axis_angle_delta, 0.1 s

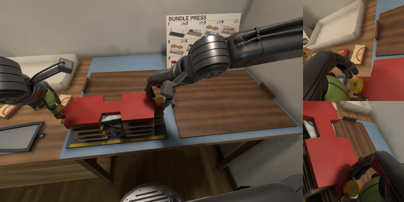R 379 -88 162, 1 1 -100, 80 61 1, 40, tips 15 19 124, 23 74 126, 6 75 125, -10 40 66, -21 39 59. L 404 237 162, 2 -1 -100, -88 -47 -1, 41, tips 15 -19 124, 23 -75 125, 6 -75 125, -10 -40 66, -22 -39 59. Base. Head -10 49. Camera 98 -14 493, 64 -12 -76, -18 -98 0

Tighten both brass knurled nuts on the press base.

right position: 0.0 0.0 0.0; rotation: 0.16 0.30 -0.94 0.3; gripper: 4.0; thumb: 0.0 0.0 0.0; index: 0.0 0.0 0.0; middle: 0.0 0.0 0.0; ring: 0.0 0.1 -0.1; little: 0.0 0.0 0.0
left position: -0.1 0.0 -0.1; rotation: 0.47 0.67 -0.58 0.3; gripper: 4.1; thumb: 0.0 0.0 0.0; index: 0.0 0.0 0.0; middle: 0.0 0.0 0.0; ring: 0.0 0.0 0.0; little: 0.0 0.0 0.0
base: 0.0 0.0 0.0
